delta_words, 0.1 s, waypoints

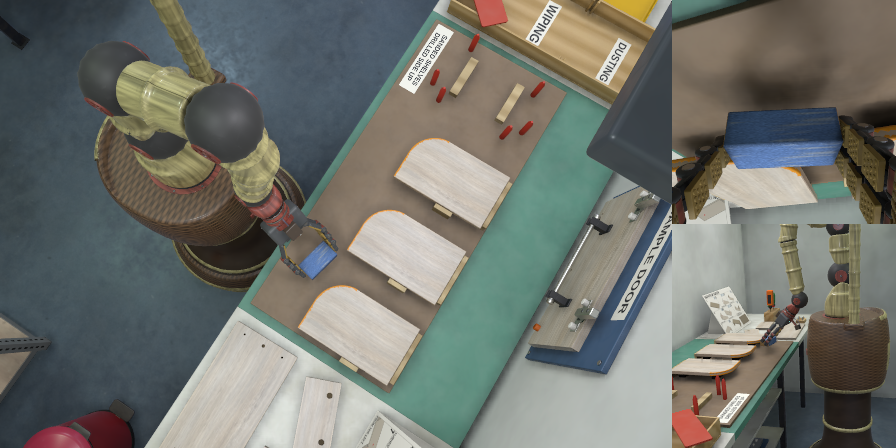R -56 1342 165, 46 77 -45, 71 -1 70, 89. Base. Camera 1417, 0 98 18, 100 0 0

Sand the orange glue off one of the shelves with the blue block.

R left 22 down 8 near 18 tipaway 0 close 13 B500500500
